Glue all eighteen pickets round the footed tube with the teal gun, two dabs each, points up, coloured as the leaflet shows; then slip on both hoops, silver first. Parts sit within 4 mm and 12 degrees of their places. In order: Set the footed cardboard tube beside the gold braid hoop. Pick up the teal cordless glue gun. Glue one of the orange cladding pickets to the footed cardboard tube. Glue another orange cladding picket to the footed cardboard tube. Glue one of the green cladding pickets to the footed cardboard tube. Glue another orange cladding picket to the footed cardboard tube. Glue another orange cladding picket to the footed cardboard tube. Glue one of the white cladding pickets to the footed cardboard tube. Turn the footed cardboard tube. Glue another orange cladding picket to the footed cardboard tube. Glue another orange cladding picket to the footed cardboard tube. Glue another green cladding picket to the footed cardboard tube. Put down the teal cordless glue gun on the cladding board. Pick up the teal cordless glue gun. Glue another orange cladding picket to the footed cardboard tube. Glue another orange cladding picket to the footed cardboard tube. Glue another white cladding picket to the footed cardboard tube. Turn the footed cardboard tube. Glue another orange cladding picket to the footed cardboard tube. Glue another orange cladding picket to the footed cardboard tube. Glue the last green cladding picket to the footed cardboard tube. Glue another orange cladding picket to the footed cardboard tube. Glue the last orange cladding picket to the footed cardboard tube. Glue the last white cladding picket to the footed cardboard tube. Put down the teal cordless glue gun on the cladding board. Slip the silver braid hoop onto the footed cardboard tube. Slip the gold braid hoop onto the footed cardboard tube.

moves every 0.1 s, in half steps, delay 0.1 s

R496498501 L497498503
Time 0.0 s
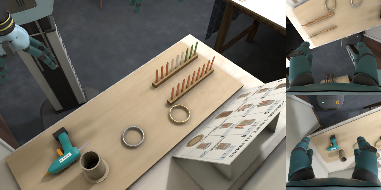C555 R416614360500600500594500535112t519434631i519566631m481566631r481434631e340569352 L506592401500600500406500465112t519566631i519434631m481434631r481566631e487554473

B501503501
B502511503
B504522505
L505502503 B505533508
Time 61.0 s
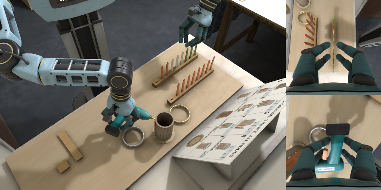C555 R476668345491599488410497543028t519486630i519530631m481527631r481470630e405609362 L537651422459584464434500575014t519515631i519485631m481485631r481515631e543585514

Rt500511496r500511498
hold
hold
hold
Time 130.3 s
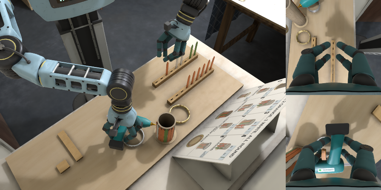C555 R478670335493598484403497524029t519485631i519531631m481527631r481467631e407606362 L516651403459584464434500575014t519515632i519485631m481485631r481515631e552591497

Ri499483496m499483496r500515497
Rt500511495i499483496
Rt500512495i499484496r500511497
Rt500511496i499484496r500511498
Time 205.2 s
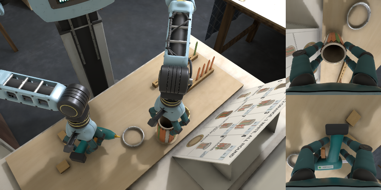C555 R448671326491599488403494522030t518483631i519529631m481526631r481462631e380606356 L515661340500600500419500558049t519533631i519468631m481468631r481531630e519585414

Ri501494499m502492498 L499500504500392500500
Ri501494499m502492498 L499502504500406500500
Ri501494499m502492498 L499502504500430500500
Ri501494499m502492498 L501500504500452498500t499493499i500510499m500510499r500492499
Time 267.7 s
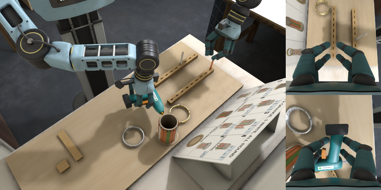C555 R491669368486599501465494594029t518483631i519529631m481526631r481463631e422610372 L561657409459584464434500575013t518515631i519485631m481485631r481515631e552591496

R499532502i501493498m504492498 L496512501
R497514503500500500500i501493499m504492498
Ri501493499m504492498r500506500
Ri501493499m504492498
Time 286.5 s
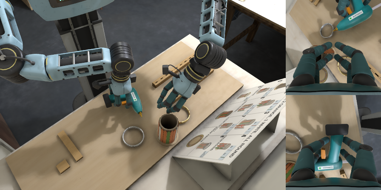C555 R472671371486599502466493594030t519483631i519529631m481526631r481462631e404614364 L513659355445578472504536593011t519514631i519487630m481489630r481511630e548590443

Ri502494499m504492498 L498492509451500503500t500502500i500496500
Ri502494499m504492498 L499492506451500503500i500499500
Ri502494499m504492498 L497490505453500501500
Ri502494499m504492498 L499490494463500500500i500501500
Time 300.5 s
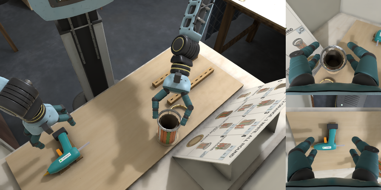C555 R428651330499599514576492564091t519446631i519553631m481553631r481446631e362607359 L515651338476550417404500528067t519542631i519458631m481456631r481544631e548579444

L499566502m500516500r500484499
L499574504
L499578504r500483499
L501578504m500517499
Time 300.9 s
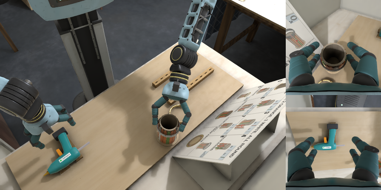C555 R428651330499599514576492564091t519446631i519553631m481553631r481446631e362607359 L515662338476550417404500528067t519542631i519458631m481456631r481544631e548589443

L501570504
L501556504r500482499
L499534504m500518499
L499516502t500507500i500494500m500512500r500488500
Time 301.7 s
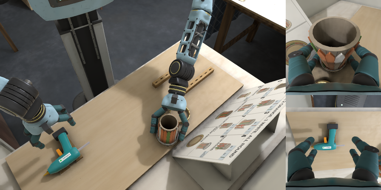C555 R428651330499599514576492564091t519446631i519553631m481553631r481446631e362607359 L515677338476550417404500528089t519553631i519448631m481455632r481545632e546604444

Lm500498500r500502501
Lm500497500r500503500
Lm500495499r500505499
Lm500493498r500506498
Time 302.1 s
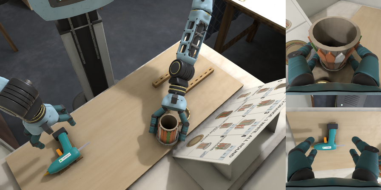C555 R428651330499599514576492564091t519446631i519553631m481553631r481446631e362607359 L515677338476550417404500528091t519554631i519447631m481453633r481547633e546604444

Lr500506498
hold
hold
L505488519
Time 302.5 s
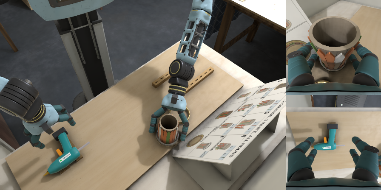C555 R428651330499599514576492564091t519446631i519553631m481553631r481446631e362607359 L515677338476550417404500528091t519554631i519446631m481447631r481553631e546604444

L509478539
L517466566
L521458581
L529448588500498500500
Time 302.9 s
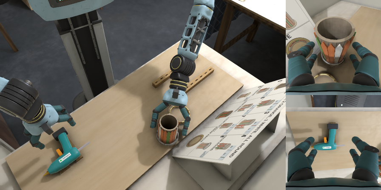C555 R428651330499599515576492564091t519446631i519553631m481553631r481446631e362607359 L516674344476550417404500528091t519554631i519446631m481446631r481554631e549600448

L533442583500496500500
L543450562500490500500
L548468538500484500500
L537504518500480500500
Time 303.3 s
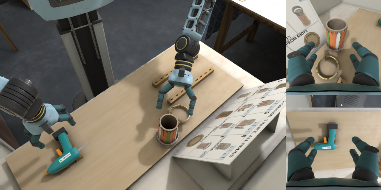C555 R428651330499599514576492564091t519446631i519553631m481553631r481446631e362607359 L523665358479550416403500525091t519554631i519446631m481446631r481554631e554591461

L522530505500482500500
L507534503
hold
L499504502
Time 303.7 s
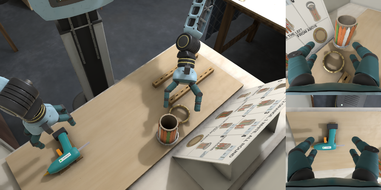C555 R428651330499599514576492564091t519446631i519553631m481553631r481446631e362607359 L528669359487550414401500515091t519554631i519446631m481446631r481554631e554592462

hold
hold
hold
hold
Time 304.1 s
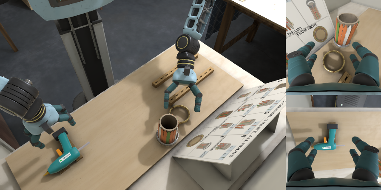C555 R428651330499599514576492564091t519446631i519553631m481553631r481446631e362607359 L528669359488550414401500514091t519554631i519446631m481446631r481554631e554591462

hold
L497518503
L496536501
L496550501
L498546500
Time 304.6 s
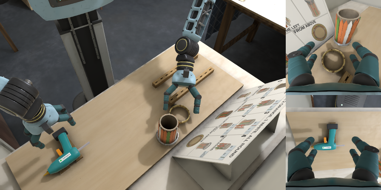C555 R428651330499599514576492564091t519446631i519553631m481553631r481446631e362607359 L528673359487550414401500515091t519554631i519446631m481446631r481554631e554593461

L499532502
hold
hold
Lt500494500i500506500m500506500r500494500
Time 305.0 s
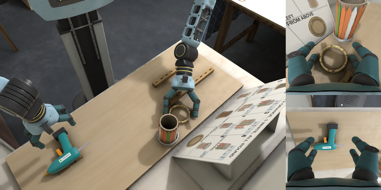C555 R428651330499599514576492564091t519446631i519553631m481553631r481446631e362607359 L528678359487550414401500514091t519554631i519446631m481446631r481554631e553599460

Lt500498500i500502500m500503500r500497500
Lt500495501i500508501m500508501r500491501
Lt500495500i500505500m500505500r500495500
Lm500505500r500495500
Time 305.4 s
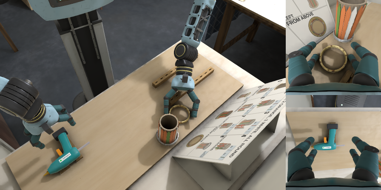C555 R428651330499599514576492564091t519446631i519553631m481553631r481446631e362607359 L527678359487550414401500514082t519550631i519451632m481452631r481548631e553598460

Lt500496500i500503500m500504500r500496500
Lt500496500i500504500m500504500r500496500
Lt500498500i500503500
Lt500495500i500508500m500509500r500491500
Lt500493500i500512500m500514500r500486500
Lt500493500m500514500r500486500
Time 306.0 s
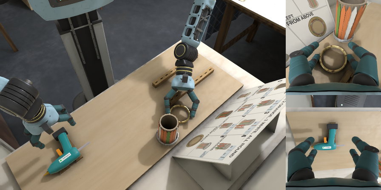C555 R428651330499599514576492564091t519446631i519553631m481553631r481446631e362607359 L527678359487550414401500514069t519543631i519458631m481455631r481545631e553598460

Lt500502500i500496500m500502500r500498500
Lm500503500r500498500
Lr500497500
Lm500504500
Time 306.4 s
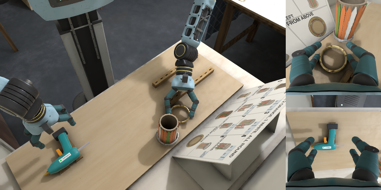C555 R428651330499599514576492564091t519446631i519553631m481553631r481446631e362607359 L527678359487550414401500514063t519540631i519461632m481455631r481545631e553598460

Lm500505500r500495500
hold
Lm500506500
L499494502r500494500
L499476502m500507500
L499452502500504500500r500493500
L498422500500506500500
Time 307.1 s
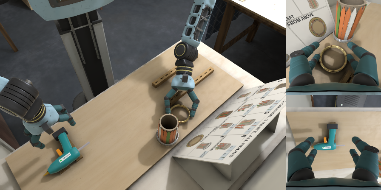C555 R428651330499599514576492564091t519446631i519553631m481553631r481446631e362607359 L527677359487550414401500514068t519542631i519458632m481456631r481544631e553598460

L498398500500508500500m500508499r500492499
L497384497500510500500
L493382489500510500500m500509500
L478402466500510500500m500509500r500491500
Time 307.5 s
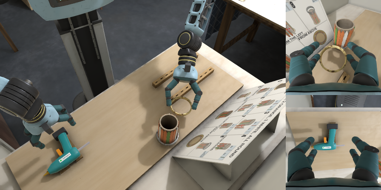C555 R428651330498599514576492564091t519446631i519553631m481553631r481446631e362607359 L527662359484550415402500518068t519542631i519458632m481456631r481544631e555587464

L461428439500510500500
L450458415500510500500m500510500
L446480408498508500500r500490501e467484401
L451494421498506500500m500511500
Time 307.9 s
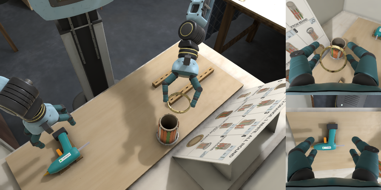C555 R428651330498599514576492564091t519446631i519553631m481553631r481446631e362607359 L521648348478550416403500525068t519542631i519458632m481456631r481544630e551576453

L459496440498506500500r500489501
L476498467r500489500
Lm500512500r500488500
hold
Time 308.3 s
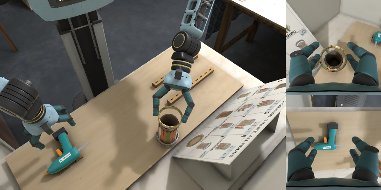C555 R428651330499599514576492564091t519446631i519553631m481553631r481446631e362607359 L515647338475550417404500528068t519542631i519458632m481456631r481544631e547576445

hold
Lm500513500r500487499
hold
L499498502
Lm500514500r500487499
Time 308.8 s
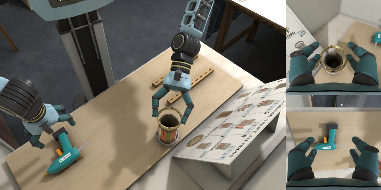C555 R428651330499599514576492564091t519446631i519553631m481553631r481446631e362607359 L515647338476550417404500528068t519542631i519458632m481456631r481544631e547576445

L499502502r500486500
L500512502m500515500r500486500
L500522500r500486500
L500528502r500485499
L499536502m500516500
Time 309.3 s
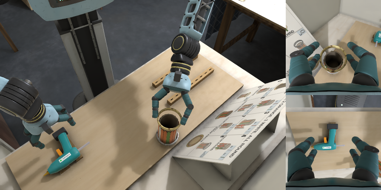C555 R428651330499599514576492564091t519446631i519553631m481553631r481446631e362607359 L515649338476550417404500528068t519542631i519458632m481456631r481544631e547578444

L499544502m500516500
L499556502m500516499
L499564502m500517499r500484499
L500568502
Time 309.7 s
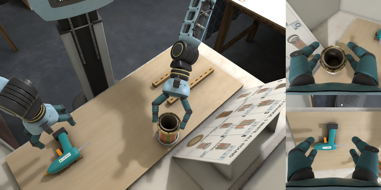C555 R428651330499599514576492564091t519446631i519553631m481553631r481446631e362607359 L515658338476550417404500528068t519542631i519458632m481456631r481544631e548587443

L499568502
L499564504m500517498
L499556504m500518498r500483499
L501540504
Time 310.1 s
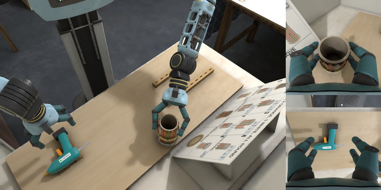C555 R428651330499599514576492564091t519446631i519553631m481553631r481446631e362607359 L515669338475550417404500528068t519542631i519458632m481456631r481544631e547596443

Lm500518498r500483498
Lt500512500i500488500m500506501r500495501
Lm500503502r500497502
Lm500501502r500499502
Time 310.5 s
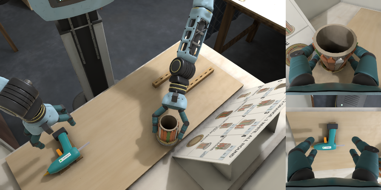C555 R428651330499599514576492564091t519446631i519553631m481553631r481446631e362607359 L515674338475550417404500528073t519545632i519456632m481456631r481544631e547602444

Lm500500501r500500501
Li500498499m500499500r500501500
Lm500497500r500503500
Lm500496500r500504500
Lm500493499r500506499
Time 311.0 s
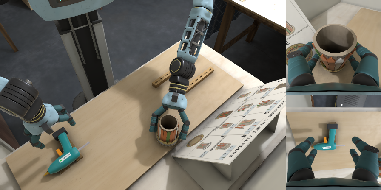C555 R428651330499599514576492564091t519446631i519553631m481553631r481446631e362607359 L515674338476550417404500528091t519554631i519446631m481453633r481547633e547601444

Lm500494499r500506499
Lm500495499r500505499
Lm500497499
hold
L501494514
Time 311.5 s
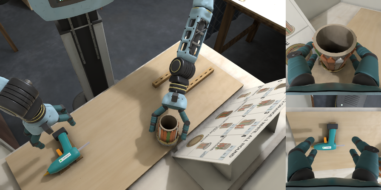C555 R428651330499599514576492564091t519446631i519553631m481553631r481446631e362607359 L515674338476550417404500528092t519554631i519446631m481447632r481553632e547601443

L506484534
L514468560
L522454585
L526438597
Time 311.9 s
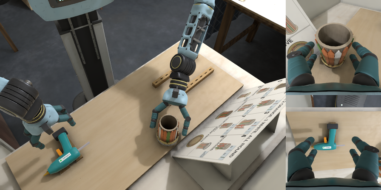C555 R428652330499599515576492564091t519446631i519553631m481553631r481446631e362607359 L516672342476550417404500528092t519554631i519446631m481446631r481554631e549598447

L526424597
L522410585
L517398572
L513398557
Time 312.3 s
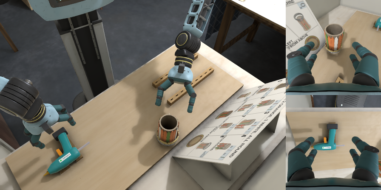C555 R428651330499599515576492564091t519446631i519553631m481553631r481446631e362607359 L521660359476550417404500528092t519554631i519446631m481446631r481554631e555587463

L509422537
L502456518
L499484506
hold
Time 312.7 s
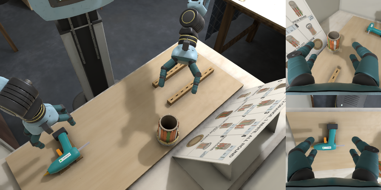C555 R428651330499599514576492564091t519446631i519553631m481553631r481446631e362607359 L523646366476550417404500528092t519554631i519446631m481446631r481554631e555578474

hold
hold
hold
hold
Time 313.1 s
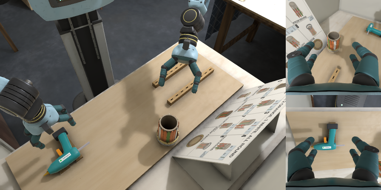C555 R428651330499599514576492564091t519446631i519553631m481553631r481446631e362607359 L523646366476550417404500528092t519554631i519446631m481446631r481554631e555578475

hold
hold
hold
hold
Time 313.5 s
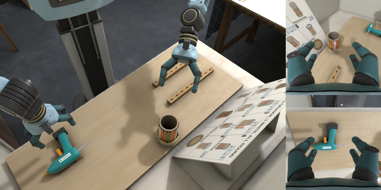C555 R428651330499599514576492564091t519446631i519553631m481553631r481446631e362607359 L523646366476550417404500528092t519554631i519446631m481446631r481554631e555578475

hold
hold
hold
hold
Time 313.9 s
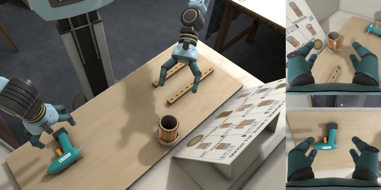C555 R428651330499599514576492564091t519446631i519553631m481553631r481446631e362607359 L523646366476550417404500528092t519554631i519446631m481446631r481554631e555578475

done
